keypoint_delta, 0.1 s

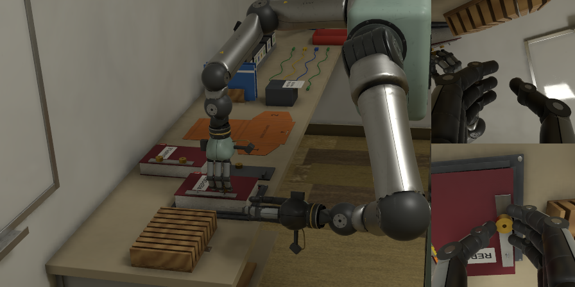R -32 866 1824, 0 100 -1, -28 -1 -96, 19, tips 0 -17 145, 23 13 146, 0 19 147, -23 13 146. L 39 817 1568, -89 7 44, -43 -37 -82, 15, tips 0 18 144, 23 -15 146, 0 -15 146, -23 -15 146. Base. Camera 956, -2 38 93, 100 6 0

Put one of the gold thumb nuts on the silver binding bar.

R500506500495499485504500514t500502499i500502500m500494498r500502500 L500500500502502504498498497t500500500i500499500m500500500r500500500 B500500500
